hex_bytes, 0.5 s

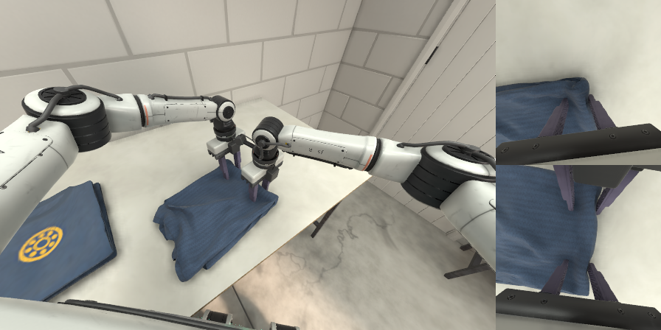R 39 480 333, -3 100 6, 73 -2 69, 49. L -61 482 431, 5 100 -4, 72 -1 69, 49. Base. Head 8 46. Camera 503, 0 72 70, 100 0 0

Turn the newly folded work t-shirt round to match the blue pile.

80177D80067A7F87FCB948037737EF6847FA806B95800800800800800
